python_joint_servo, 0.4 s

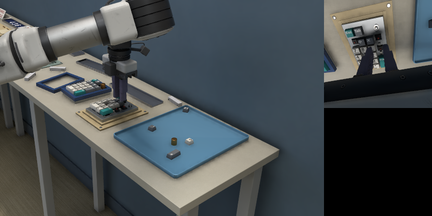R joints 22 107 -104 109 -78 71 67, 650 238 72, -1 0 -100, 27 -96 0, 21. Torso joints 627. Base. Camera 225 -798 593, 43 78 -45, 88 -47 3
arm.servo_j([0.384, 1.865, -1.822, 1.904, -1.357, 1.247, 1.175])
arm.gripper.move(0.021)
torso.move(0.627)
base.move(0.000, 0.000, 0.000)

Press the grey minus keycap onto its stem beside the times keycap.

arm.servo_j([0.615, 1.849, -1.843, 1.930, -1.388, 1.227, 0.875])
